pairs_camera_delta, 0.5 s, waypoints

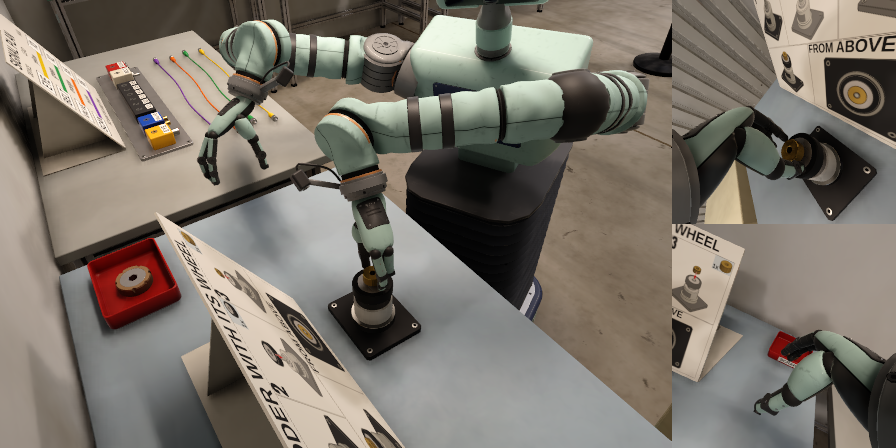R -158 -88 793, 23 92 31, -89 33 -31, 70, tips 13 -2 105, 18 81 106, 4 81 106. L 54 71 698, 6 75 65, -39 -58 71, 22, tips 13 -16 105, 12 -63 105, 5 -37 62. Base. Camera 619, -6 -75 -65

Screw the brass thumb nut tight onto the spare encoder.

R: position x=+0 y=+0 z=+1 rotation rx=+0.0 ry=+0.0 rz=+0.0 grip=+1 thumb thumb_x=+0 thumb_y=+0 thumb_z=+0 index index_x=+0 index_y=+0 index_z=+0 middle middle_x=+0 middle_y=+0 middle_z=+0 | L: position x=+0 y=+0 z=+1 rotation rx=+0.0 ry=+0.2 rz=+0.0 grip=-22 thumb thumb_x=+1 thumb_y=-15 thumb_z=-3 index index_x=+2 index_y=+14 index_z=-2 middle middle_x=+0 middle_y=+0 middle_z=-3 | base forward=+0 left=+0 turn_left=+0.0
